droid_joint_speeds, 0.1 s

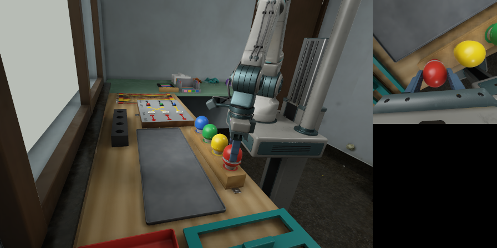R joints -51 23 2 125 -2 33 71, 297 321 105, 0 0 -100, -27 -96 1, 56. Torso joints 497. Camera 525 828 408, -13 -91 -39, -99 11 8

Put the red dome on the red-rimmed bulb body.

[0.00, 0.01, 0.00, 0.02, 0.00, -0.03, 0.00, 0.51, 0.000]
